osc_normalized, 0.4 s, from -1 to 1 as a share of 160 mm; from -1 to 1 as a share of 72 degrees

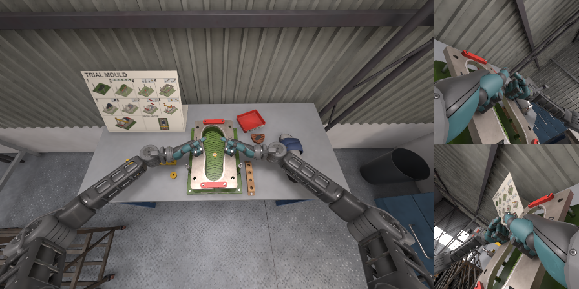R 446 -19 113, -52 84 -14, 85 52 0, 0, tips 54 100 78, 23 47 56, 5 45 55, -12 43 59. L 446 45 112, -46 -87 -15, -88 47 0, 0, tips 54 -100 78, 23 -47 57, 5 -45 55, -12 -42 60. Base. Head 0 63. Camera 222 0 673, 45 0 -89, 0 -100 0

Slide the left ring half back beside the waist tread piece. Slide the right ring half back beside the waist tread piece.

[-0.002, 0.000, -0.020, -0.006, 0.001, 0.005, 1.00, 0.000, 0.000, 0.000, 0.000, 0.000, 0.000, 0.000, 0.000, 0.000, 0.000, 0.000, 0.000, 0.010, 0.002, -0.024, -0.001, 0.007, 0.004, 1.00, 0.000, 0.000, 0.000, 0.000, 0.000, 0.000, 0.000, 0.000, 0.000, 0.000, 0.000, 0.000, 0.000, 0.000, 0.000, 0.000, 0.000]
